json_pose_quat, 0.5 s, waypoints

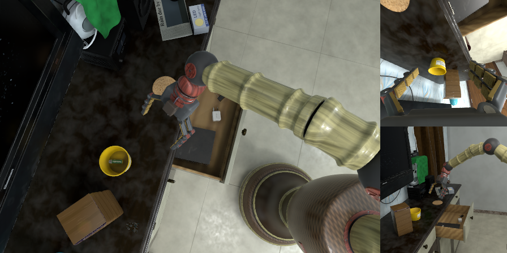R 463 -642 1104, 58 12 -81, -27 96 -5, 132. Camera 447 -476 1890, -9 -16 -98, -87 49 0
{"arm": {"position": [0.463, -0.642, 1.104], "rotation": [0.311, -0.135, 0.940, 0.018], "gripper": 0.132}}

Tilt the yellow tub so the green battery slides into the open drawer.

{"arm": {"position": [0.594, -0.655, 1.042], "rotation": [0.422, -0.179, 0.889, 0.018]}}
